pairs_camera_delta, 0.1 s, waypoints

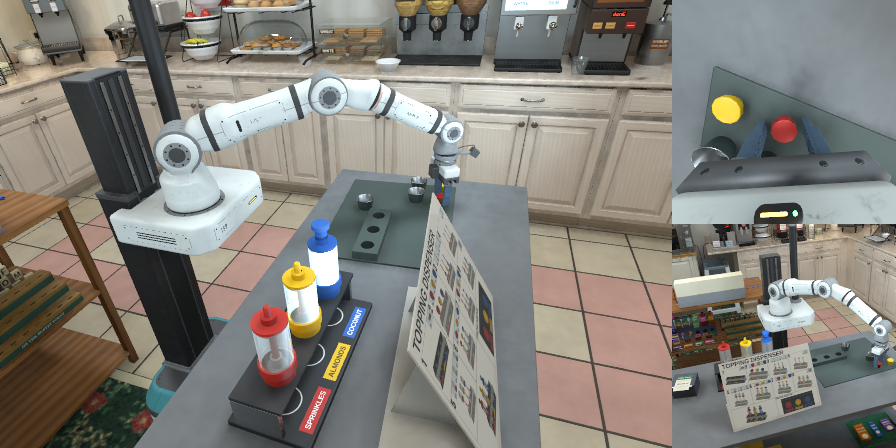R 332 -85 1323, 5 84 55, 20 53 -83, 51. Base. Camera 690, -6 -84 -54

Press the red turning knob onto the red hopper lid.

position x=+0 y=+0 z=+0 grip=-30 | base forward=+0 left=+0 turn_left=+0.0
